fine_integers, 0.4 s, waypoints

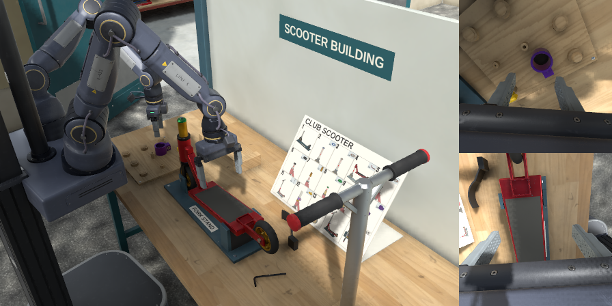R 290 -499 961, -2 -12 -99, -99 17 0, 110. L 434 40 845, -1 0 -100, 72 69 -1, 60. Base. Camera -387 -1318 1723, 55 63 -54, 73 -68 -5
28981,-49857,96147,19660,-23276,1149,10990,43438,3986,84499,-12364,-28808,85,5971,0,0,0

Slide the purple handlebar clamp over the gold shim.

28981,-49853,96152,19617,-23263,1234,11000,43821,5314,82833,-11631,-29186,27,5971,7,13,0
